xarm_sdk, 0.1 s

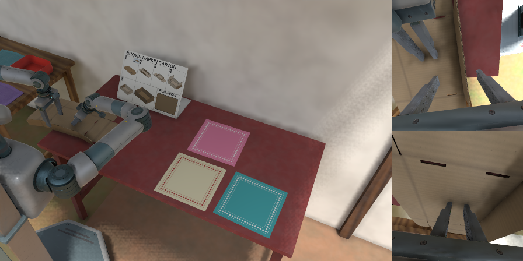R 579 120 819, 0 64 -77, -100 -1 0, 29. L 502 181 885, 0 0 -100, -100 1 0, 90. Base. Camera -519 -985 2158, 67 23 -70, 34 -94 2
right.set_servo_cartesian([579.4, 119.8, 819.4, -179.8, 39.5, -89.5])
right.set_gripper_position(189)
left.set_servo_cartesian([501.5, 180.6, 885.1, -179.9, -0.2, -90.7])
left.set_gripper_position(601)
base.move(0.0, 0.0, 0.0)

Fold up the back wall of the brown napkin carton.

right.set_servo_cartesian([578.3, 122.6, 805.1, -180.1, 38.9, -89.6])
right.set_gripper_position(188)
left.set_servo_cartesian([540.9, 187.8, 896.6, -182.5, -0.2, -90.7])
left.set_gripper_position(636)
base.move(-0.1, 0.0, 0.0)
